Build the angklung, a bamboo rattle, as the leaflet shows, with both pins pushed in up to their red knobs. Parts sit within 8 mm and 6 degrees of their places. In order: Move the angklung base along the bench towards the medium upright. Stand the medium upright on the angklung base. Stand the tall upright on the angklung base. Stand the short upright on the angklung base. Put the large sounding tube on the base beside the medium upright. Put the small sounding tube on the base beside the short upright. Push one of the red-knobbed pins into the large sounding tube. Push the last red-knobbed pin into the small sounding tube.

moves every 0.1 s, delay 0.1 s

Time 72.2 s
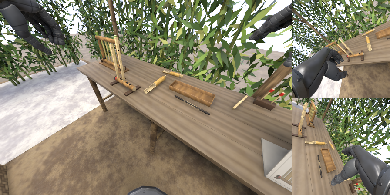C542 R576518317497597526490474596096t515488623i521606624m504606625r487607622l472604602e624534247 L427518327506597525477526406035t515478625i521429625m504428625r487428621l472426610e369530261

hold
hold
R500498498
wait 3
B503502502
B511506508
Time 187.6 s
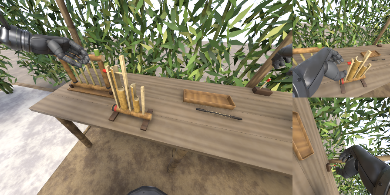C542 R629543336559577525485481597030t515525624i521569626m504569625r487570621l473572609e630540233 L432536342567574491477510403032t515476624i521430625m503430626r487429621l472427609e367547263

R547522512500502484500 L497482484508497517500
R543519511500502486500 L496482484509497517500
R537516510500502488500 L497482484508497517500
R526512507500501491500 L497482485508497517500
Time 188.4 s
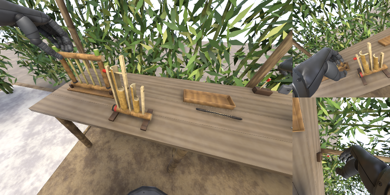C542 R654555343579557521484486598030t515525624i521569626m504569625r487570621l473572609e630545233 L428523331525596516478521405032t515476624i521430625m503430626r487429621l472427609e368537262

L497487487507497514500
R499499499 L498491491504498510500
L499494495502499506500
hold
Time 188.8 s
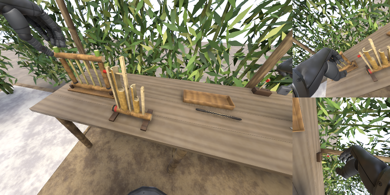C542 R654555344579557522484486598030t515525624i521569626m504569625r487570621l473572609e630545233 L427519327507597524477525406032t515476624i521430625m503430626r487429621l472427609e369533263

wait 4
R499498499
hold
R499497499
hold
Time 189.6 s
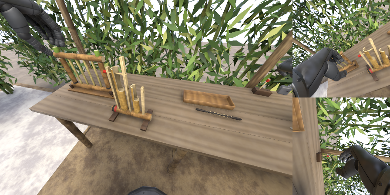C542 R654555344579557522484486598030t515525624i521569626m504569625r487570621l473572609e630545233 L427519327506597525477525406032t515476624i521430625m503430626r487429621l472427609e369533263

hold
hold
B503498502
B513491506
B526482511
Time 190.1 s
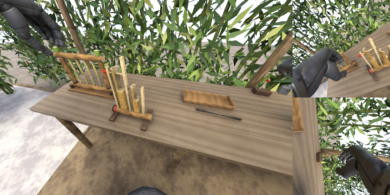C542 R654555344579557522484485598030t515525624i521569626m504569625r487570621l473572609e631545234 L427519327506597525477526406032t515476624i521430625m503430626r487429621l472427609e369533264

B538474516
B543471518
B542472518
B536476515
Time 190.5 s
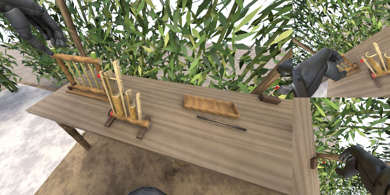C542 R655555344579557522484486598030t515525624i521569626m504569625r487570621l473572609e630545234 L427519328506597525477525406032t515476624i521430625m503430626r487429621l472427609e369533264

B524483511
R496494494 B510493505
hold
hold
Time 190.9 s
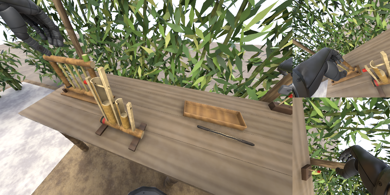C542 R654555343579557522484486598030t515525624i521569626m504569625r487570621l473572609e629545231 L426519326506597524477525406032t515476624i521430625m503430626r487429621l472427609e367533261

hold
hold
hold
hold
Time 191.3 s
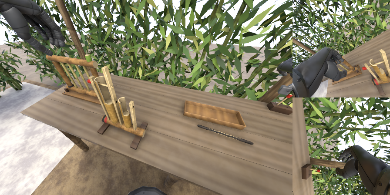C542 R654555344579557522484485598030t515525624i521569626m504569625r487570621l473572609e631545234 L427519327506597525477526406032t515476624i521430625m503430626r487429621l472427609e369533264

hold
L498498497501500500500
hold
hold
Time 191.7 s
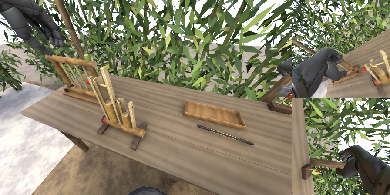C542 R654555344579557522484486598030t515525624i521569626m504569625r487570621l473572609e630545233 L427519327506597525477526406032t515476624i521430625m503430626r487429621l472427609e369533263

R504501500500500499500
R510504501500500496500
R521509504499501493500
R530513506499501490500
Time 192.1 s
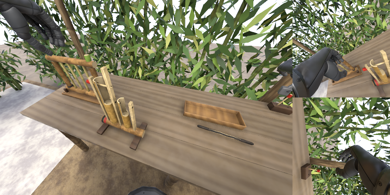C542 R656556344580556522483486598030t515525624i521569626m504569625r487570621l473572609e630545233 L427519327506597525477526406032t515476624i521430625m503430626r487429621l472427609e369533263

R539517508499501487500
R544520509499501485500
R547521510499501484500
R547521510499501484500
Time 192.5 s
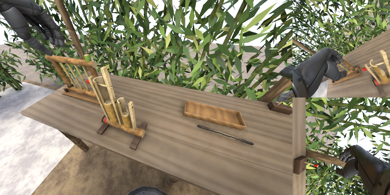C542 R671562347589542519483491598030t515525624i521569626m504569625r487570621l473572609e630547236 L427519327506597525477526406032t515476624i521430625m503430626r487429621l472427609e369533263

R546521510499501485500
R545521509499501485500e492508526
R538522508499501487500
R529524506499501489500
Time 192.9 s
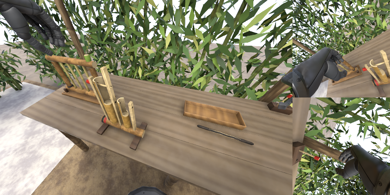C542 R691571352596523517484496599030t515525624i521569626m504569625r487570621l473572609e627550245 L427519327506597525477526406032t515476624i521430625m503430626r487429621l472427609e369533263

R517526503
R508523501500500497500
R503517499
R500510499
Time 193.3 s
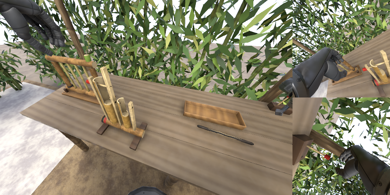C542 R700581354598513516484499599030t515525624i521569626m504569625r487570621l473572609e624557252 L427519327506597525477526406032t515476624i521430625m503430626r487429621l472427609e369533263

R499503499
hold
hold
hold
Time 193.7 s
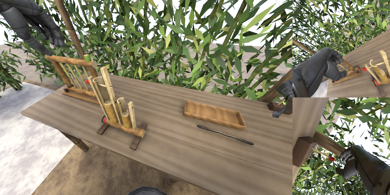C542 R700585354598513516484499599030t515525624i521569626m504569625r487570621l473572609e624559253 L427519327506597525477526406032t515476624i521430625m503430626r487429621l472427609e369533263

R499498499
hold
R499500499
R498504499
R498509499
R498514499
R498516499
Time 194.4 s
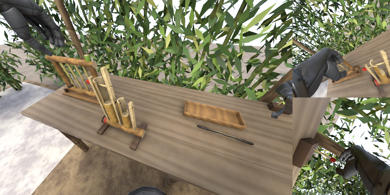C542 R700587354598513516484498599030t515525624i521569626m504569625r487570621l473572609e624560254 L427519327506597525477526406032t515476624i521430625m503430626r487429621l472427609e369533263

R498515499
R498510499
R499506499
hold
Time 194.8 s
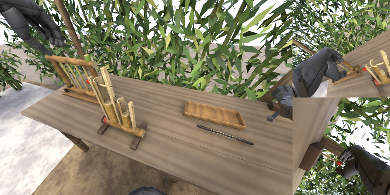C542 R699593354598513516484499599030t515525624i521569626m504569625r487570621l473572609e623563254 L427519327506597525477526406032t515476624i521430625m503430626r487429621l472427609e369533263

hold
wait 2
R500498500
hold
R500498500
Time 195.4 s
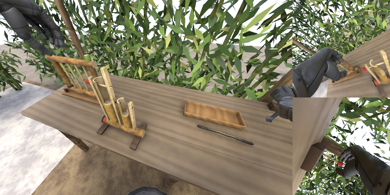C542 R700594354598513516484498599030t515525624i521569626m504569625r487570621l473572609e622564255 L427519327506597525477526406032t515476624i521430625m503430626r487429621l472427609e369533263

R500498500
hold
hold
hold
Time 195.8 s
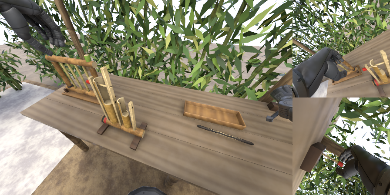C542 R700594354598513516484499599030t515525624i521569626m504569625r487570621l473572609e622564256 L427519327506597525477526406032t515476624i521430625m503430626r487429621l472427609e369533263

Rt500505500i500494500m500495500r500495500l500495500
hold
Ri500493500m500495500r500495500l500495500
Rt500504500i500493499m500495500r500495500l500495500
Ri500493499m500495500r500495500l500495500
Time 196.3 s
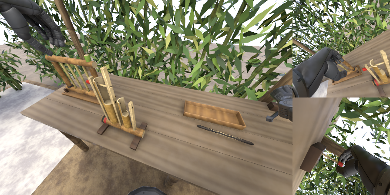C542 R700594354598513516484499599019t515529624i521562626m504563625r487564621l472566609e622564256 L427519327506597525477526406032t515476624i521430625m503430626r487429621l472427609e369533263

Rt500504500i500494500m500495500r500495500l500495500
Rt500499500i501500500m500495500r500495500l500494500
Ri500501500m500495500r500495500l500494500
Rt500503499i500497499m500500499r500494500l500493500
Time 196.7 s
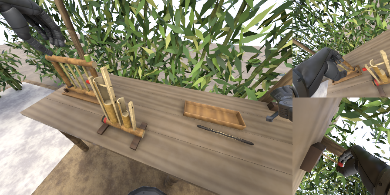C542 R700594354598513516484498599014t515530625i521558626m504558626r487557622l472559609e622564256 L427519327506597525477526406032t515476624i521430625m503430626r487429621l472427609e369533263

Rt501508498i500494499m500500499r500495500
Rt501512497i500493498m500499499
Rt501512497i499492498m500497499
Ri499492497
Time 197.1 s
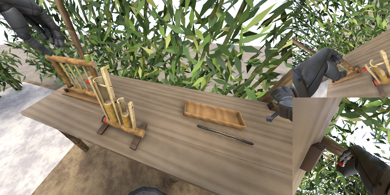C542 R700594354598513516484498599010t515533624i521557626m504557625r487552622l472553609e622564256 L427519327506597525477526406032t515476624i521430625m503430626r487429621l472427609e369533263

R500496499
R500492499
R499487499
R499482499
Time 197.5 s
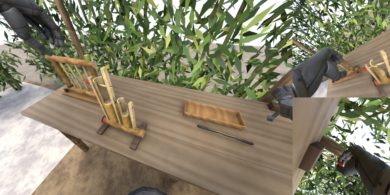C542 R700593354598513516484499599010t515533624i521557626m504557625r487552622l472553609e622563255 L427519327506597525477526406032t515476624i521430625m503430626r487429621l472427609e369533263

R499477499
R499472499
R499468500
R499464499e503480497
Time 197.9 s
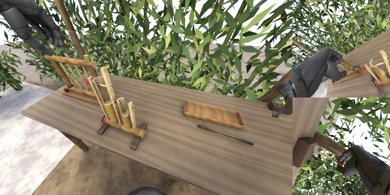C542 R700583354598513516484499599010t515533624i521557625m504557625r487552622l472553609e624559254 L427519327506597525477526406032t515476624i521430625m503430626r487429621l472427609e369533263

R499461499
R499461499
R499465500
R499471500
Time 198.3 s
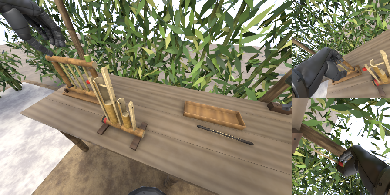C542 R700569354598513516484499599010t515533624i521557625m504557625r487552622l472553609e625552252 L427519327506597525477526406032t515476624i521430625m503430626r487429621l472427609e369533263

R499480499
R499488499
hold
hold
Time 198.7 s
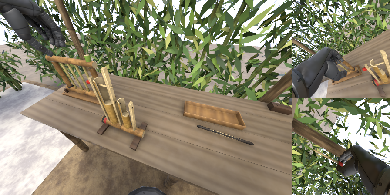C542 R700562354598513516484499599010t515533624i521557625m504557625r487552622l472553609e625548252 L427519327506597525477526406032t515476624i521430625m503430626r487429621l472427609e369533263

hold
R494498498499501501500e503502496 Le501504505
R487498495497501502500
R475499491493502505500
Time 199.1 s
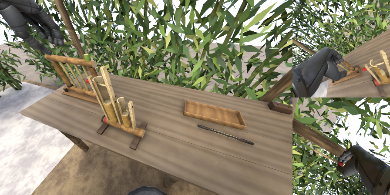C542 R699560353598514515485500599010t515533624i521557625m504557625r487552622l472553609e625546251 L426518326506597525477526406032t515476624i521430625m503430626r487429621l472427609e369532263

R464496488491504508500
R453498484487505510500
R447499483485505511500
R444500482484505512500
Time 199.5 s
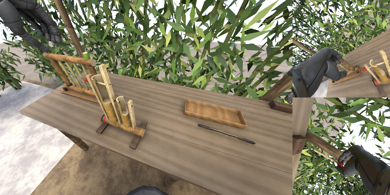C543 R683560348596526507489513599010t515533624i521557625m504557625r487552622l472553609e627543244 L426517326506597525477526406032t515476624i521430625m503430626r487429621l472427609e369532263

R445500483484505512500e497486502 Le500500500
R445499483484506512500
R445499483485506512500
R445501483487507512500
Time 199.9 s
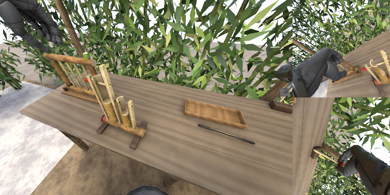C543 R661561340591541494492533594010t515533624i521557625m504557625r487552622l472553609e627539244 L427517326506597525477526406032t515476624i521430625m503430626r487429621l472427609e369532263

R447504483489508512500
R447507483491510513500e492490513
R448510483493511513500e492491513
R448511483495512512500e492492513
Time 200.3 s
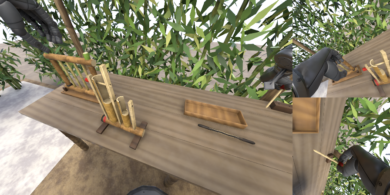C543 R639564333581554478495545589010t515533624i521557625m504557625r487552622l472553609e624535248 L426517326506597525477526406032t515476624i521430625m503430626r487429621l472427609e369532263

R448512482496513512500e493495512
R449512483497513513500e493496512
R449513483497513513500
R449514483497512512500
